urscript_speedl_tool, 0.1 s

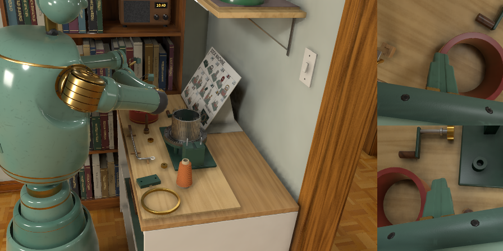R -109 778 1579, 56 76 32, 49 0 -87, 0. L -191 779 1723, 43 87 25, 49 0 -87, 0. Base. Camera 882, 3 48 88, 100 -6 0

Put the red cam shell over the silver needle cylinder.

speedl(in_tool([-0.011, -0.012, 0.014, 0.03, 0.00, -0.03]), a=5) # right
rq_move(255) # right
speedl(in_tool([-0.011, -0.016, 0.014, 0.00, 0.00, 0.00]), a=5) # left
rq_move(255) # left
set_base([0.000, 0.000, 0.00])
